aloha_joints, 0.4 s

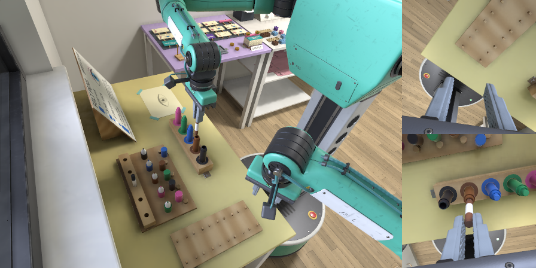R joints 81 40 -91 119 81 -87 84, 478 -130 202, 0 0 -100, -8 -100 0, 11. L joints 56 44 -59 115 81 -105 91, 477 189 201, -17 -8 -98, 43 -90 0, 40. Torso joints 662. Base. Camera 812 344 733, -41 -55 -72, -85 53 8
[0.969, 0.765, -1.030, 2.014, 1.407, -1.831, 1.582, 0.36, 1.420, 0.694, -1.594, 2.075, 1.406, -1.521, 1.464, 0.10, 0.662, 0.000, 0.000, 0.000]

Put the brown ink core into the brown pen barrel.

[0.968, 0.765, -1.031, 2.013, 1.406, -1.830, 1.581, 0.36, 1.371, 0.684, -1.643, 2.061, 1.336, -1.469, 1.471, 0.08, 0.663, 0.000, 0.000, 0.000]
